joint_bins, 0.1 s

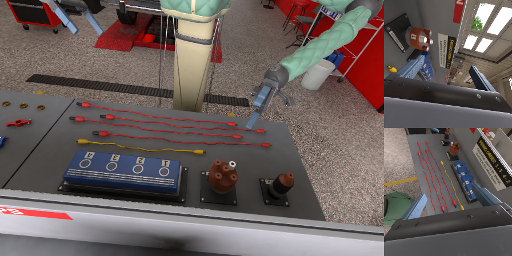R joints 36 54 -35 123 -92 64 -50, 674 -171 386, 22 73 -65, 94 2 33, 110. L joints 27 78 -59 119 -44 -26 24, 716 425 252, 94 -29 -21, 20 -8 98, 110. Torso joints 885. Base. Camera 1222 322 642, -68 -13 -72, -28 96 10

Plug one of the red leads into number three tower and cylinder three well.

129 128 128 128 128 129 129 255 138 126 117 126 145 119 121 255 126 128 128 128
